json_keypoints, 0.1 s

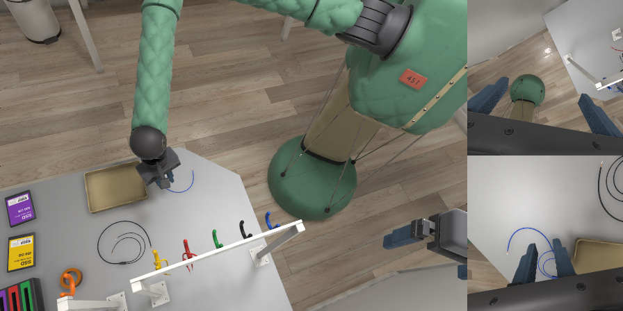R 643 -616 105, 6 18 -98, 86 -51 -4, 25. L 734 -99 543, 0 0 -100, 0 -100 0, 110. Camera 919 -408 977, -46 -5 -89, -35 93 13
{"right": {"points": [635.6, -637.1, 223.0, 623.3, -604.5, 106.0, 661.9, -627.6, 104.2]}, "left": {"points": [733.9, -98.7, 663.3, 733.9, -163.7, 543.3, 733.8, -33.7, 543.3]}}

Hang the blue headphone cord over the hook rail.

{"right": {"points": [630.6, -637.0, 201.6, 612.5, -617.9, 82.4, 653.8, -635.9, 81.7]}}
